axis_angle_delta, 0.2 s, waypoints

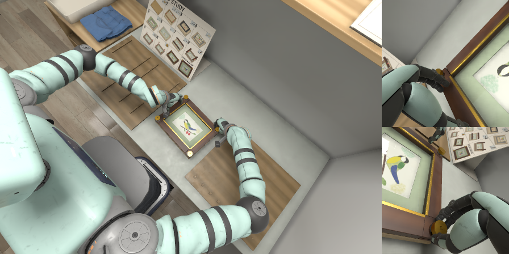R 541 -174 53, 0 1 -100, 54 84 1, 15, tips 12 25 104, 22 52 105, 5 53 105. L 480 67 59, 0 0 -100, -100 8 0, 61, tips 13 -2 105, 20 -76 106, 5 -76 105. Base. Camera 183 -228 871, 31 18 -93, 68 -73 8

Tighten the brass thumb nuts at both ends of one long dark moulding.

right position: -0.1 0.1 0.0; rotation: -0.41 0.17 0.90 0.1; gripper: 0.0; thumb: 0.4 3.1 -1.5; index: -0.4 -1.8 -0.7; middle: 0.0 -1.4 -0.7
left position: -0.1 0.0 -1.0; rotation: 0.87 0.35 -0.36 0.3; thumb: -0.1 0.0 0.0; index: 0.0 0.0 0.0; middle: 0.0 0.0 0.1
base: 0.0 0.0 0.0
